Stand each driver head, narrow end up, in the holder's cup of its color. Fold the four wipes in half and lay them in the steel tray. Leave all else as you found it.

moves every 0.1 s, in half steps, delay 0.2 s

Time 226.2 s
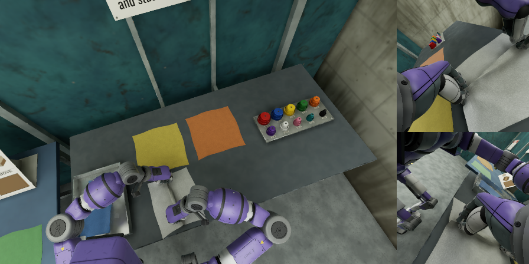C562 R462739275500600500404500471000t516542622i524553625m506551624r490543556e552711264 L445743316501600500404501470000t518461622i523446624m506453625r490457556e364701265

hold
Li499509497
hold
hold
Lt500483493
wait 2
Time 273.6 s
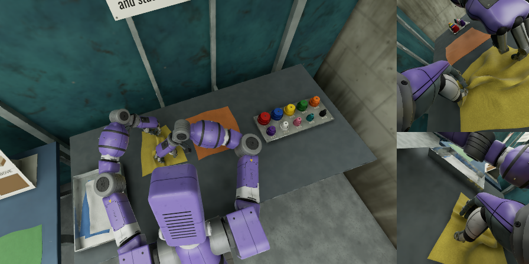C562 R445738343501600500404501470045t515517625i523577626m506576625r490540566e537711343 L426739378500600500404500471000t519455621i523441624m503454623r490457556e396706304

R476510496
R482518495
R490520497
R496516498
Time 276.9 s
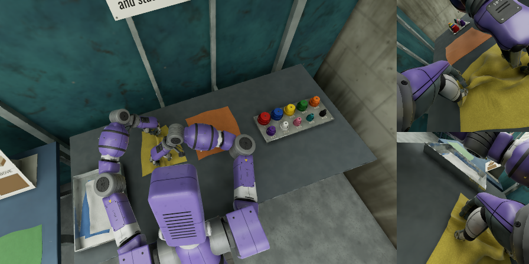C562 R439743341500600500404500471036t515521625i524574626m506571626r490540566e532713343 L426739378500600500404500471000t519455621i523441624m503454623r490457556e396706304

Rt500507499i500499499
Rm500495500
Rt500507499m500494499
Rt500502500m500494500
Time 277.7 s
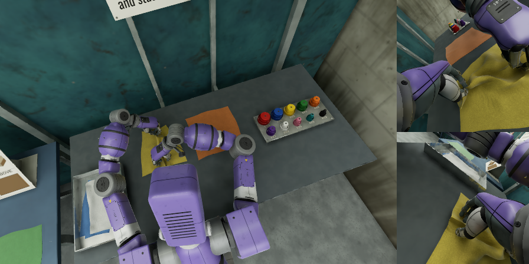C562 R440743341501600500404501471025t515528624i524573625m506562625r490540566e532713343 L426739378500600500404500471000t519455621i523441624m503454623r490457556e396706304

Rt502516494r500500497
Rt501508497i499491498r500500497
Rt500507498m499495499
R502508502i499493499r500500497
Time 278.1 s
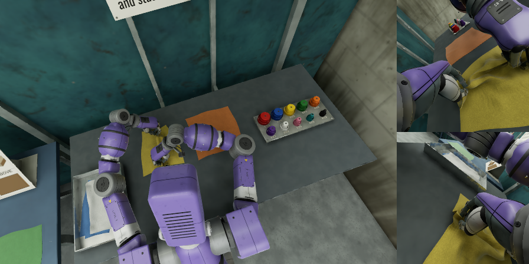C562 R439743341500600500404500470000t518546619i523565624m506556622r490540562e532714343 L426739378500600500404500471000t518455621i523441624m503454623r490457556e396706304

Rm499494498
Rt500507497i499493499m500493497r500501497
Rt500508497i500493498m500492497r500501497
hold
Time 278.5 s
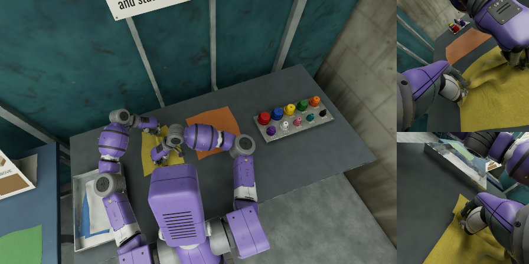C562 R439743341500600500404500470000t517547620i523563624m506555623r490541559e532714343 L426739378500600500404500471000t518455621i523441624m503454623r490457556e396706304

R504510502i499493498r500501498
Rt500509496i499492498m500492497
R504508502r500501499
Rr500501499
Rt499510496m499491496
hold
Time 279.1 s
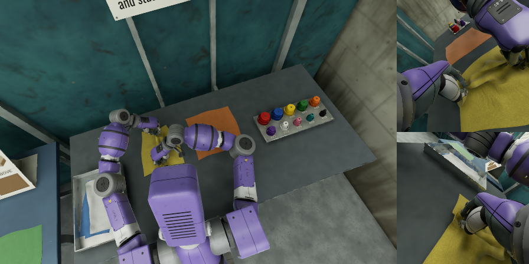C562 R439743341500600500404500471000t518547620i523562624m507554624r490543556e532714343 L426739378500600500404500471000t518455621i523441624m503454623r490457556e396706304

Ri499492498
Ri499491498
hold
hold
Rt500511495m499491496
hold
hold
Ri499491497m500491496
hold
hold
R504508500t499511495
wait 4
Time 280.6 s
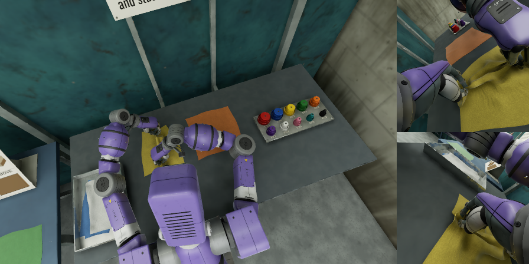C562 R439743341500600500404500471000t518547621i524562624m506553624r490543555e532714343 L426739378500600500404500471000t518455621i523441624m503454623r490457556e396706304

R504506500 L500498500
R504502500 L500494500
R502496498 L500490500
R502490498 L502488500
R500482496i498492498 L502484500
R500478496t499512495 L502480500
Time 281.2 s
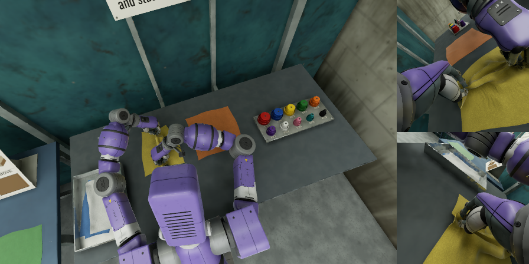C562 R440742341501600500404501471000t518547621i524561624m506553624r490543555e532713343 L426737378500600500404500471000t519455621i523441624m503454623r490457556e396705304

R500474494 L502478498
R501472492i499492497m500491495 L502476496
R501468492i499491497 L504472494
R503464490t499513494 L506468494
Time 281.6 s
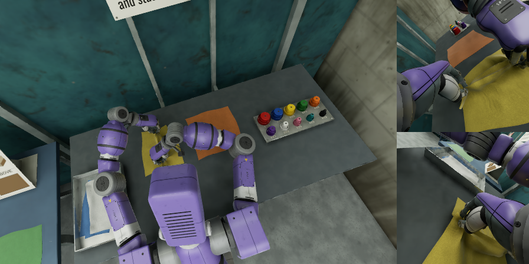C562 R440737340501600500404501471000t518547621i523561625m506553625r490543555e531711343 L427732378500600500404500471000t519455621i523441624m503454623r490457556e397703304

R503462490 L506466494
R503462488m498490495 L505468492
R505464488 L507468491
R507464487 L507468489
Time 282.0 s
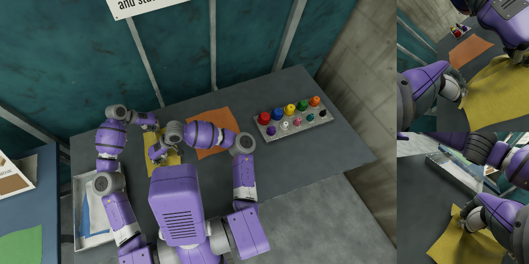C562 R440730338501600500404501471000t519547621i523560625m507553625r490543555e531707343 L428726376500600500404500471000t519455621i523441624m503454623r490457556e397700304

R507464485 L509468489
R509466485e500476498 L509470487500500498500
R509466485e504474496 L511470487e493484492
R511468485498500498500 L509472487
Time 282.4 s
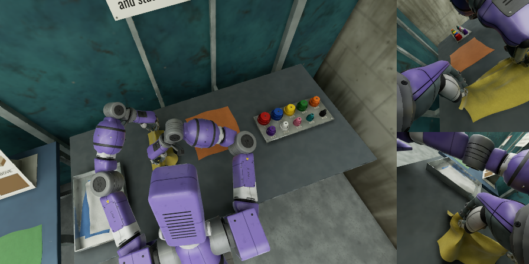C562 R442722335501600501404501470000t518547621i523560625m505552625r490543555e531703343 L430719374500600500404500471000t519455621i523441624m503454623r490457556e397697303

R513466483 L511468487
R513470483 L511476487500500500500
R513468483 L511472487
R515468483 L511472485
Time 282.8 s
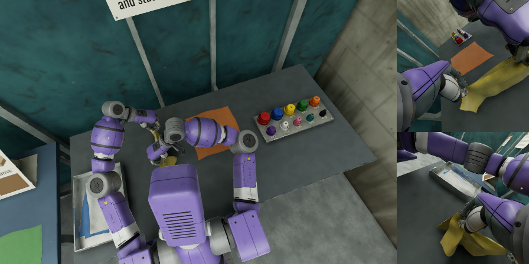C562 R444715331502600500404501470000t518547621i523560625m505552625r490543555e532699342 L432713371501600500404501471000t519455621i523441624m503454623r490457556e396694302

R515468481 L513472485
R515470483500500500500 L513474485
R511474485 L511476487
R511478487 L509478489
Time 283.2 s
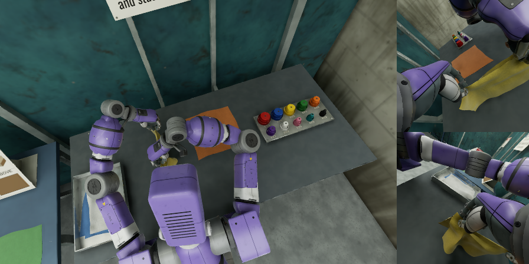C562 R447709328501600500404501470000t518547621i523560625m505552625r490543555e533695341 L435708368500600500404501471000t519455621i523441624m503454623r490457556e396691301

R507482489 L508484493
R505488492 L506490496
hold
L500498500
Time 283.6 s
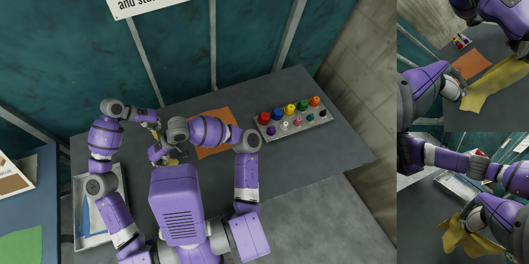C562 R449705326501600500404501470000t518547621i523560625m505552625r490543555e534693341 L436704367500600500404501471000t519455621i523441624m503454623r490457556e396690300

hold
hold
hold
hold
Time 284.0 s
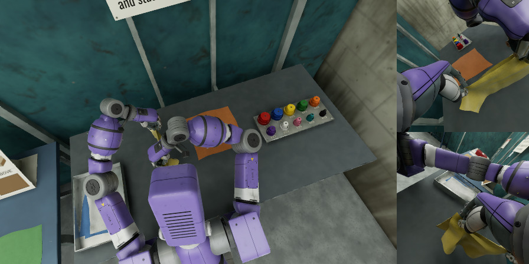C562 R449705326502600500404501470000t518547621i523560625m505552625r490543555e534693341 L436704366501600500404501471000t519455621i523441624m503454623r490457556e396689300

hold
hold
hold
hold
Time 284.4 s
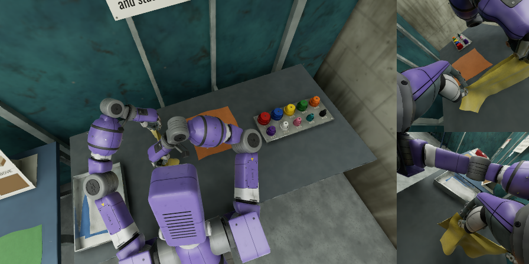C562 R449705326502600500404501470000t518547621i523560625m505552625r490543555e534693341 L436704366501600500404501471000t519455621i523441624m503454623r490457556e396689300

hold
hold
hold
hold
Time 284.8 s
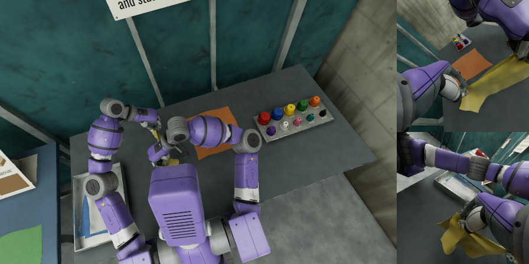C562 R449705326502600500404501470000t518547621i523560625m505552625r490543555e534693341 L436704366501600500404501471000t519455621i523441624m503454623r490457556e396689300

hold
hold
hold
hold
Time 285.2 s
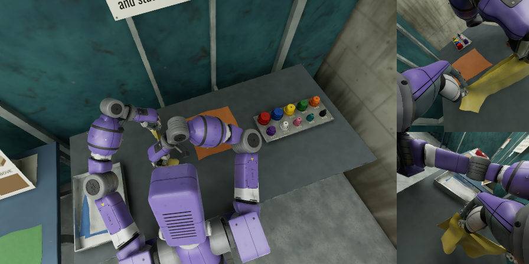C562 R449705326502600500404501470000t518547621i523560625m505552625r490543555e534693341 L436704366501600500404501471000t519455621i523441624m503454623r490457556e396689300

hold
hold
hold
hold
hold
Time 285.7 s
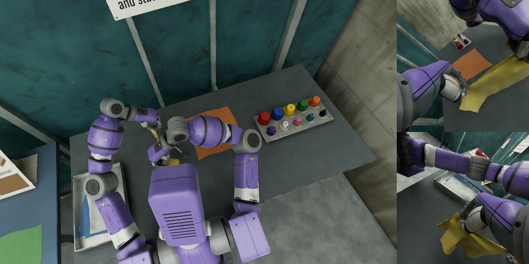C562 R449705326502600500404501470000t518547621i523560625m505552625r490543555e534693341 L436704366501600500404501471000t519455621i523441624m503454623r490457556e396689300

B499502500
B497506500
R500500498 B494512500
B491517500
B488523500
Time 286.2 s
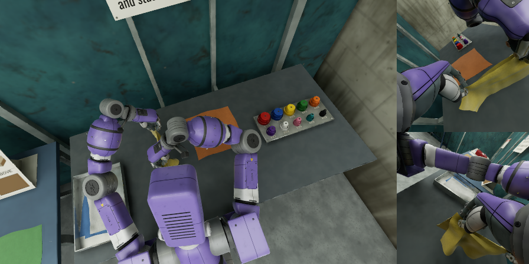C562 R447705324501600500404501470000t518547621i523560625m505552625r490543555e532693339 L435704365500600500404500471000t519455621i523441624m503454623r490457556e394689298

B486526500
B484530499
B482533499
B481536499
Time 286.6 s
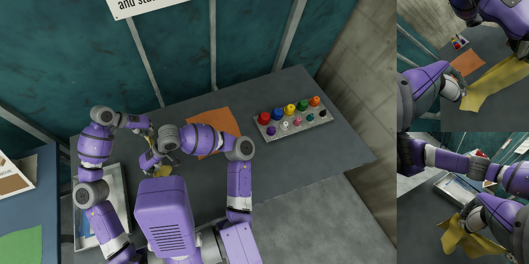C562 R439705316501600500404501470000t518547621i523560625m505552625r490543555e524693330 L426704356501600500404501471000t519455621i523441624m503454623r490457556e386689290

B480538500
B480539500
B480538500
B481538499
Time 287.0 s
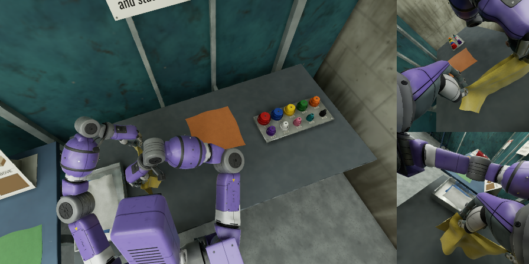C562 R427705303501600500404501471000t518547621i523560625m505552625r490543555e512693318 L414704344501600500404501471000t519455621i523441624m503454623r490457556e373689278

B482535499
B482534500
B483531500
B486527500
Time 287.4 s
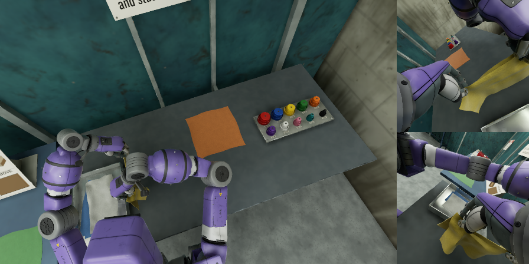C562 R415705291502600500404501471000t518547621i523560625m505552625r490543555e500693306 L402704332501600500404501471000t519455621i523441624m503454623r490457556e362689266

B488522499
B491518500
B493513500
B497507500
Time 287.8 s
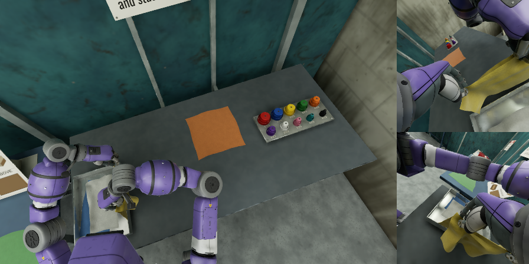C562 R407705283502600500404501471000t518547621i523560625m505552625r490543555e492693298 L394704324501600500404501471000t519455621i523441624m503454623r490457556e354689258

hold
hold
hold
hold
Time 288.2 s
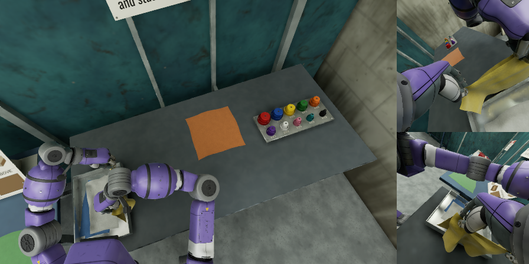C562 R406705282502600500404501471000t518547621i523560625m505552625r490543555e491693297 L393704323501600500404501471000t519455621i523441624m503454623r490457556e352689257

R500500500 L500500500
hold
hold
hold
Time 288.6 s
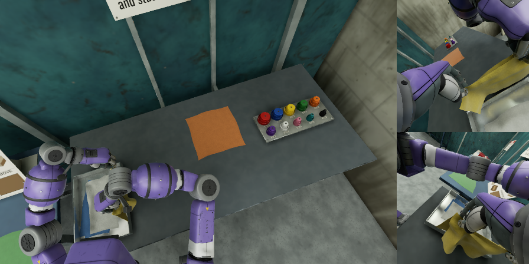C562 R406705282502600500404501471000t518547621i523560625m505552625r490543555e491693297 L393703323501600500404501471000t519455621i523441624m503454623r490457556e352689257

hold
hold
hold
hold
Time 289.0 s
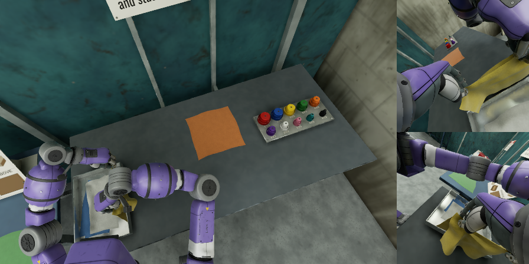C562 R406705282502600500404501471000t518547621i523560625m505552625r490543555e491693297 L393704323501600500404501471000t519455621i523441624m503454623r490457556e352689257

hold
hold
hold
hold
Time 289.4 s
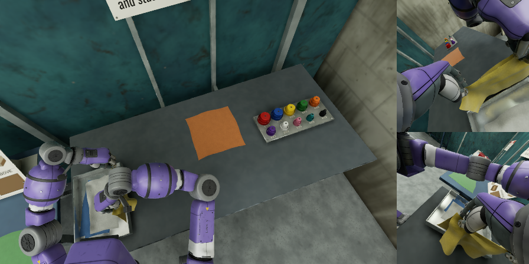C562 R406705282502600500404501471000t518547621i523560625m505552625r490543555e491693297 L393704323501600500404501471000t519455621i523441624m503454623r490457556e352689257

hold
hold
hold
hold
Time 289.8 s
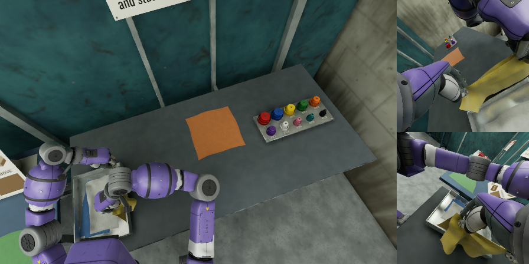C562 R406705282502600500404501471000t518547621i523560625m505552625r490543555e491693297 L393704323501600500404501471000t519455621i523441624m503454623r490457556e352689257

hold
hold
hold
hold
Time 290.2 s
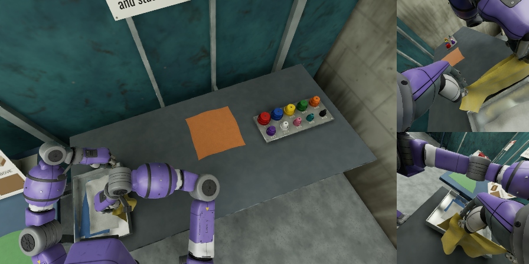C562 R406705282502600500404501471000t518547621i523560625m505552625r490543555e491693297 L393704323501600500404501471000t519455621i523441624m503454623r490457556e352689257

hold
hold
hold
hold
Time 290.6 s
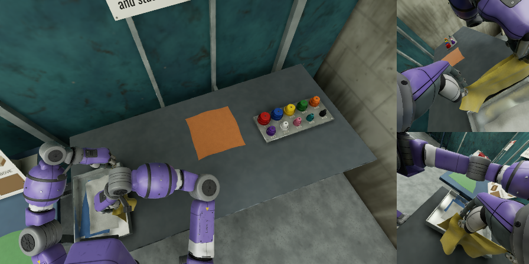C562 R406705282502600500404501471000t518547621i523560625m505552625r490543555e491693297 L393704323501600500404501471000t519455621i523441624m503454623r490457556e352689257

hold
R498502498 L498502500
R494504498 L494506498
R490508499 L492510499
R488510499500500502500 L490512499
R488516499 L488516499
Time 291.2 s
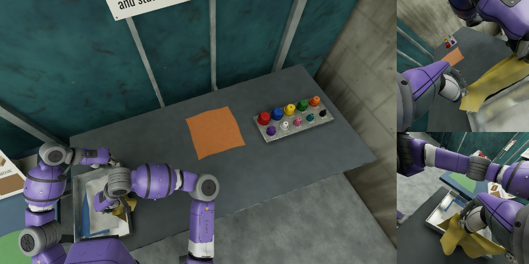C562 R405706282502600500404501471000t518547621i523560625m505552625r490543555e490693297 L392705323501600500404501471000t519455621i523441624m503454623r490457556e351690256

R488520499500500502500 L488520497
R488522499 L490524497
R490524499 L490524499
R494524498 L492526499
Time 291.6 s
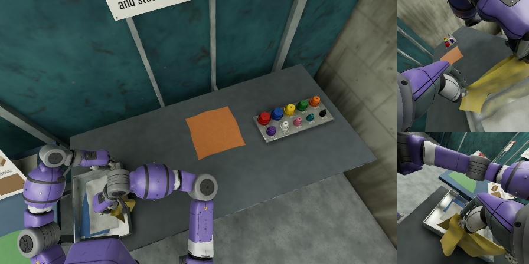C562 R402709282500600500404500471000t518547621i523560625m505552625r490543555e489696297 L390709322501600500404501471000t519455621i523441624m503454623r490457556e348693255

R494524498 L494524498
R492524497 L492524499
R488524495 L490522497
R486520495 L488522495
